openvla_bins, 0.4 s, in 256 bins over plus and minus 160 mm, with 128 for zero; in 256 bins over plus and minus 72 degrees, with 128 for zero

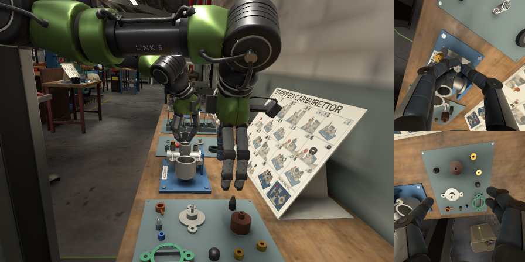R 56 66 436, -5 96 28, 7 29 -96, 99, tips 0 -59 145, 12 57 147, -12 57 147. L -38 28 754, -7 96 29, 86 -9 51, 3, tips 0 10 145, 12 -8 146, -12 -11 146. Base. Camera 331, 6 -96 -28

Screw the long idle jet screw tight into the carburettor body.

128 128 128 128 128 128 201 128 128 128 128 128 128 128 128 128 129 127 127 124 184 145 0 128 132 130 128 125 129 128 125 129 128 128 128
